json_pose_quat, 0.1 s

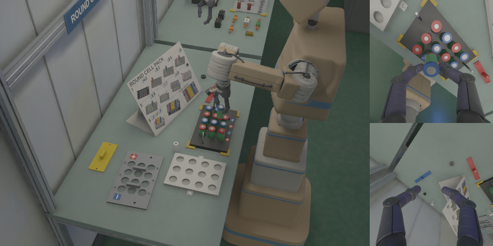R 533 -357 332, 24 -1 -97, -68 72 -17, 44, tips 0 -30 146, 0 30 147. L 326 123 169, 0 1 -100, 71 -70 0, 26, tips 0 22 146, 0 -21 146. Base. Camera 147 1421 1369, 18 -68 -71, -96 -26 0
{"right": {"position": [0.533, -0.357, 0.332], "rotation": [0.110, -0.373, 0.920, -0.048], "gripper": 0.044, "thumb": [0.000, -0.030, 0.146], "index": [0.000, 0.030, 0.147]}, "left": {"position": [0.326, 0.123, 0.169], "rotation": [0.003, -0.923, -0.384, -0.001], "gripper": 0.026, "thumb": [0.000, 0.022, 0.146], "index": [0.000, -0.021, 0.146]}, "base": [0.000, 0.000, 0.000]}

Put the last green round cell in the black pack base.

{"right": {"position": [0.533, -0.358, 0.333], "thumb": [0.000, -0.031, 0.146]}, "left": {"position": [0.313, 0.068, 0.176], "rotation": [0.000, -0.923, -0.384, 0.001], "gripper": 0.011, "thumb": [0.000, 0.007, 0.140], "index": [0.000, 0.002, 0.137]}}
